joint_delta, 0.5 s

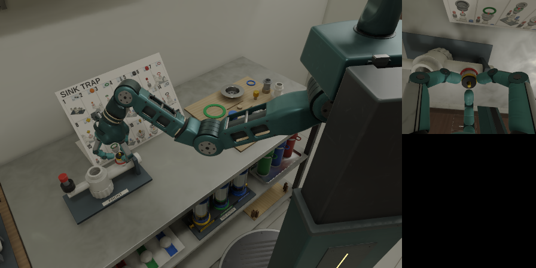R joints -73 52 76 18 -91 158, 220 565 117, 0 0 -100, 19 -98 0, 32, tips 0 -25 136, 21 12 136, -21 12 137. Torso joints 566. Base. Camera -426 358 783, 73 -7 -68, -11 -99 -2

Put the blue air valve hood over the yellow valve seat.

R570497600502410525515t500492500i507504500m493504500 B500500500
